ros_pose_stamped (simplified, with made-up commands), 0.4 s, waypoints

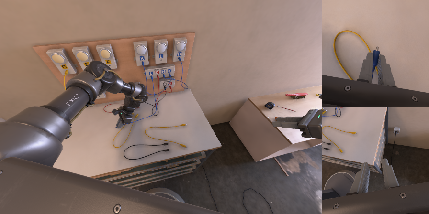R 486 -390 333, 44 48 -76, 74 -67 1, 25. L 468 369 69, -40 45 -80, 76 66 0, 11. Base. Head 12 50. Camera 126 16 744, 63 14 -77, 21 -98 0
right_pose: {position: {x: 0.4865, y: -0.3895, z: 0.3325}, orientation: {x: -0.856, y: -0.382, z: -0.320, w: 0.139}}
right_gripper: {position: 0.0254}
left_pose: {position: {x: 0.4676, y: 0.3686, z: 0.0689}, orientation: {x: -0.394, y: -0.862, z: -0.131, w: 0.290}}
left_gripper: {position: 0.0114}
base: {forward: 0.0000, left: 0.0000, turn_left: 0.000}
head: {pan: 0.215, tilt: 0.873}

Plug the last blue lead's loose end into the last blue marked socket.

right_pose: {position: {x: 0.4864, y: -0.3896, z: 0.3326}, orientation: {x: -0.856, y: -0.382, z: -0.320, w: 0.139}}
left_pose: {position: {x: 0.4793, y: 0.3341, z: 0.0965}, orientation: {x: -0.216, y: -0.938, z: -0.060, w: 0.264}}
left_gripper: {position: 0.0003}
base: {forward: 0.0003, left: 0.0000, turn_left: 0.000}
